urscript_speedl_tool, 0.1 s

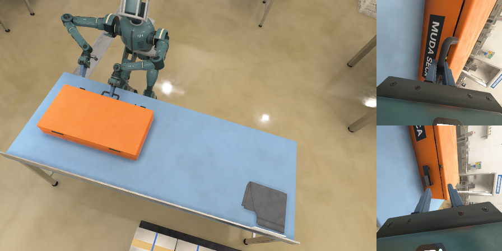R -604 1456 1187, -7 38 -92, -3 -93 -38, 41. L -376 1492 1046, -21 58 -79, -15 -81 -56, 14. Base. Camera 1599, 12 87 48, 99 -14 0

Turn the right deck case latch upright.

speedl(in_tool([0.002, -0.058, 0.026, 0.00, 0.00, 0.00]), a=5) # right
rq_move(161) # right
speedl(in_tool([0.000, 0.000, 0.000, 0.00, 0.00, 0.00]), a=5) # left
rq_move(227) # left
set_base([0.000, 0.000, 0.00])
